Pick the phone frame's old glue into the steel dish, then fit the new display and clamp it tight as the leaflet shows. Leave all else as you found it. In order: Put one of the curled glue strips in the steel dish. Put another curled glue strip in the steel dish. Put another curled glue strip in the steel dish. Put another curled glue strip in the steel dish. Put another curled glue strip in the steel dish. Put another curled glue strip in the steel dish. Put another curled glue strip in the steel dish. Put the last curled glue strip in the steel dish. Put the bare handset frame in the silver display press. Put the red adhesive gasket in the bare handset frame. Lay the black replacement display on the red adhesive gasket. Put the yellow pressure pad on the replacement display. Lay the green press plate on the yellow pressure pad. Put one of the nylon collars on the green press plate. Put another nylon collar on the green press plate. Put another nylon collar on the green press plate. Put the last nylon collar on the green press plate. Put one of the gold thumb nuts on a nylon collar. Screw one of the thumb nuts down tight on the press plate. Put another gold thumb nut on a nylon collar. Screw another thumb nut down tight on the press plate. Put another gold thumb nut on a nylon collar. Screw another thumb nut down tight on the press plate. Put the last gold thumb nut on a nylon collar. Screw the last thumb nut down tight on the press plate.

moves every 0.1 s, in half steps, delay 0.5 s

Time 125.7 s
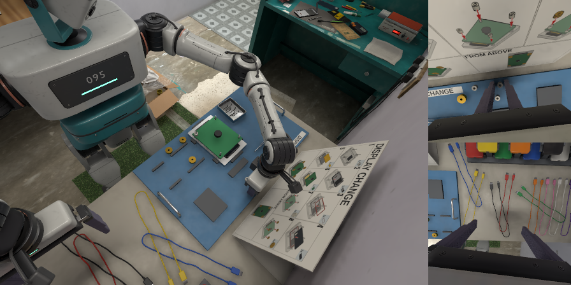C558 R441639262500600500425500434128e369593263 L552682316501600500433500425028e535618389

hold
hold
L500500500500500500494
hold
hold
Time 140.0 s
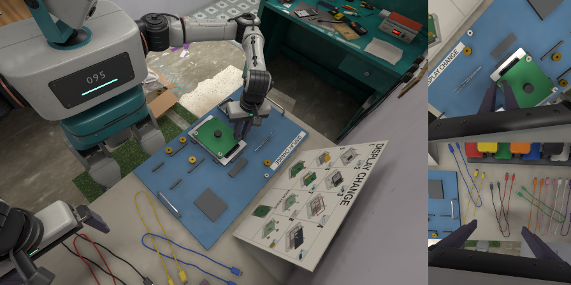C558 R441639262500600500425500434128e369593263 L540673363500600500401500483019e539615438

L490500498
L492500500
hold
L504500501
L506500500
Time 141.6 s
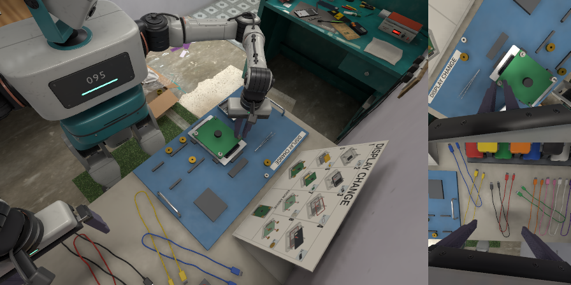C558 R441638262500600500425500434128e369593263 L540670363500600500400500494019e539614437

L565540412500480497500e495508407
L559538420500482497500e490504409
L543528441499488499500e488502436
L527518465497492497500
L514508483
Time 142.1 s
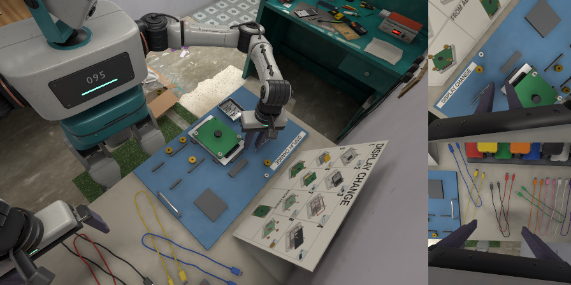C558 R441638262500600500425500434128e369593263 L551670347499600500401499483028e541615421

hold
hold
hold
L500508500
L501514499
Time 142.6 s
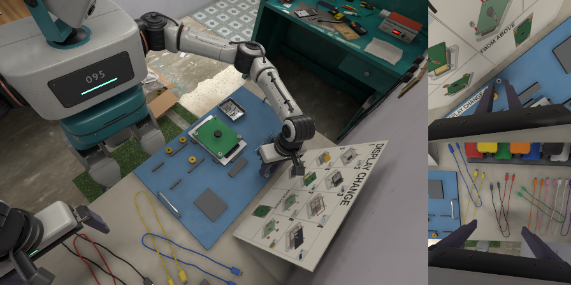C558 R441638261500600500425500434128e369593263 L564678329499600500405499470028e539616400

L501516499
L500514500
L499510501
L500506500
hold
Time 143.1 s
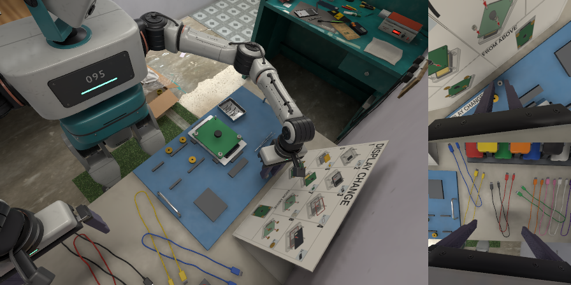C558 R441639262500600500425500434128e369593263 L565679329500600499405500469028e539616400

hold
L500500500501500501481
hold
hold
hold
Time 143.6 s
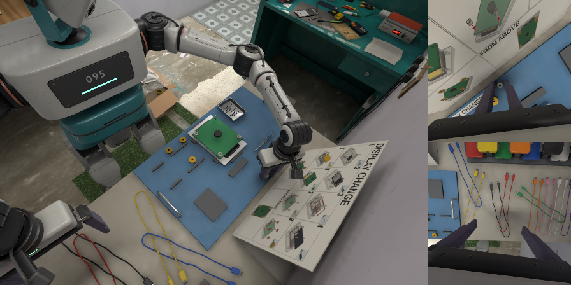C558 R441638262500600500425500434128e369593263 L565682329500600499405500469028e539618400

hold
hold
hold
L500500500500500500494
hold
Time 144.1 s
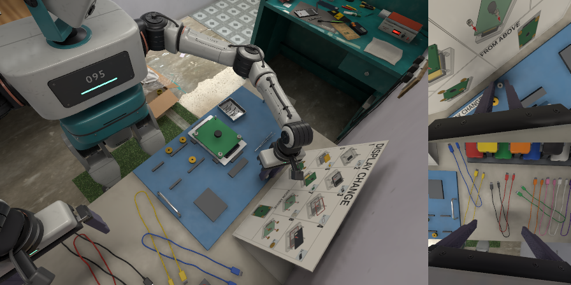C558 R441639262500600500425500434128e369593263 L565683329500600500405500469027e539618399

hold
L497494503
L491486508
L479474524
L463468542
L445464564
L433464580
L427464585e503486589
L424464585e496484585
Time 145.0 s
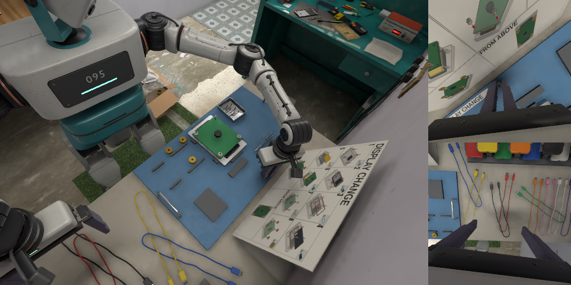C558 R441639262500600500425500434128e369593263 L563680330500600500405500469014e539617400

L423464587e492486583
L425466587
L425474587
L425486584
L430506580
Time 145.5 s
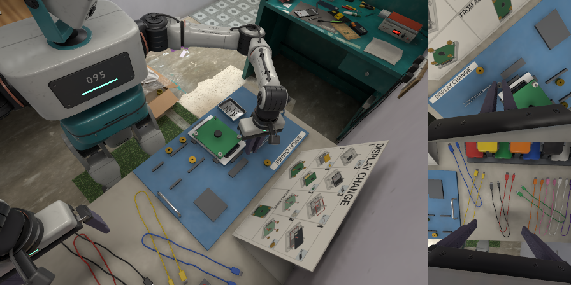C558 R441639262500600500425500434128e369593263 L547670349501600499405501469014e541615421

L437522573
L454526553
L471524531
L486516514
hold
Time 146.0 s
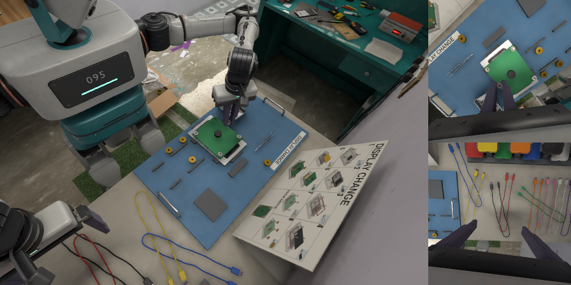C558 R441639262500600500425500434128e369593263 L527664372501600499405501469014e537612444

hold
hold
hold
hold
hold
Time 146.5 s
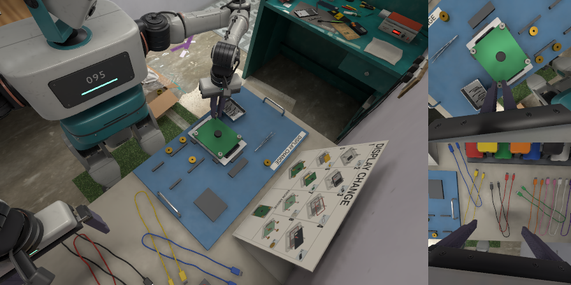C558 R441639262500600500425500434128e369593263 L518669383500600500405500469014e532613456

L500510500
L500520500
L500522500499498499500
L501518499
L500514500500500500500
L500510500
L500506500
hold
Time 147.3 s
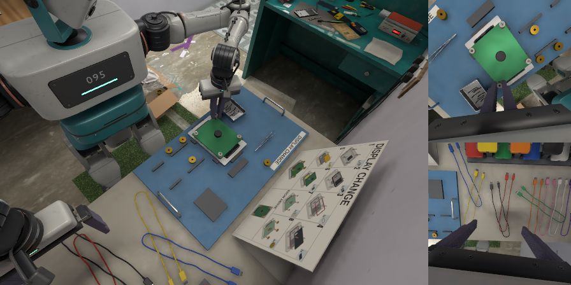C558 R441638262500600500425500434128e369593263 L518671383500600500405500469014e532613456

hold
L500500500500500500510
L500500500500500500508
hold
hold
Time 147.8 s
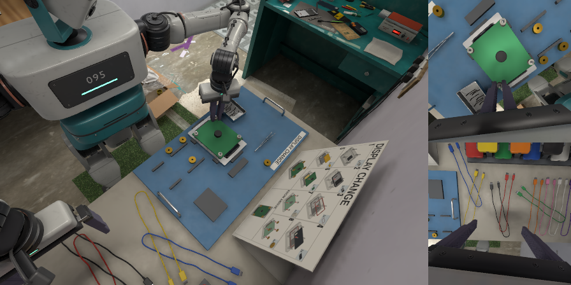C558 R441638262500600500425500434128e369593263 L518675383500600500405500469014e531614456

hold
hold
hold
hold
L500484500500500500512
L500470500
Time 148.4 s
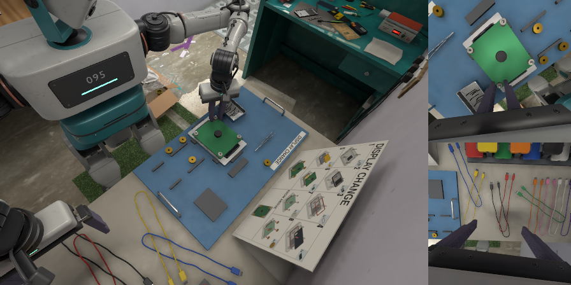C558 R441639262500600500425500434128e369593263 L518675383500600500405500469022e531614456

L499466499
L494470494500496500500
L482482481500490500500
L466496468500482500500
L451502456500474500500e532498430
L437500447500466500500e534496408
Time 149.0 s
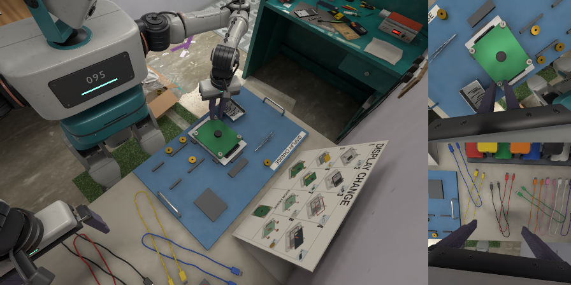C558 R441638262500600500425500434128e369593263 L518671383500600500405500469022e531613456

L431500444500464500500e531496397
L429500447499464501500e521496396
Re499498501 L431500453499466501500e512494401
L438502460500470503500e505494414
L455506471500476503500
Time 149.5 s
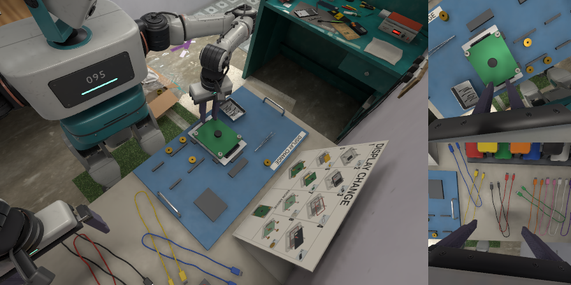C558 R441638262500600500425500434128e369593263 L509668375501600500412501453034e536613446

L472514483499486501500
L487532493499494501500
L496546499
L500542500
L500530500
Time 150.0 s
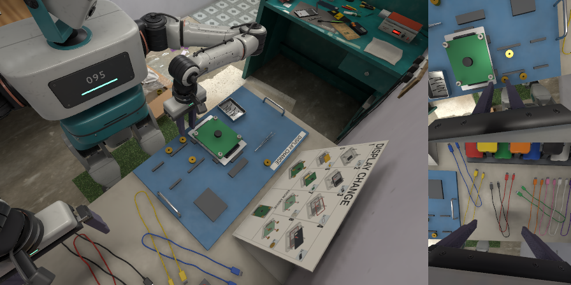C558 R441639261500600500425500434128e369593263 L491668362501600500430501429034e541611418

L500514500
hold
L500500500
hold
L500502500
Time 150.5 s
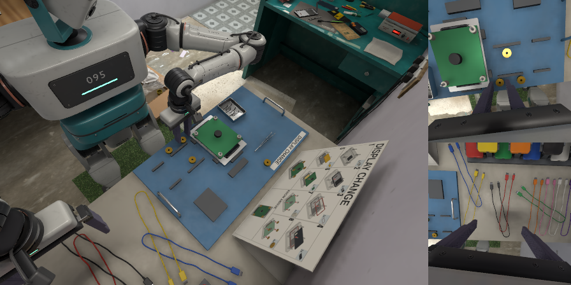C558 R441638262500600500425500434128e369593263 L488677360500600500433500426034e541616413

L500508500
L499514501
L499516501
L500512500
L500510497
L500508497
L500504500
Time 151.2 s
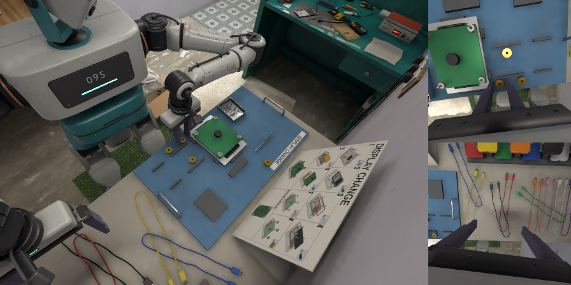C558 R441639262500600500425500434128e369593263 L488679360500600500433500426034e541617413

hold
hold
L500500500500500500481
hold
hold
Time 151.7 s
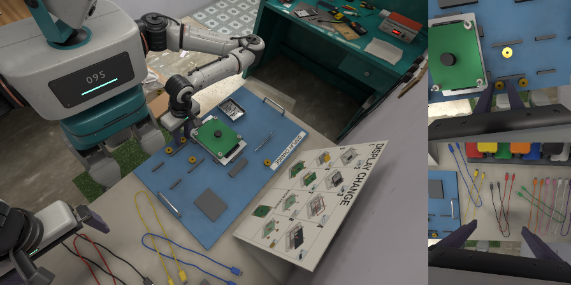C558 R441639262500600500425500434128e369593263 L488682360500600500433500426034e541619413

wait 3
L500484500
L500466500500498500500
L504446501500486500500
L508434503501468499500
L518448504500440500500
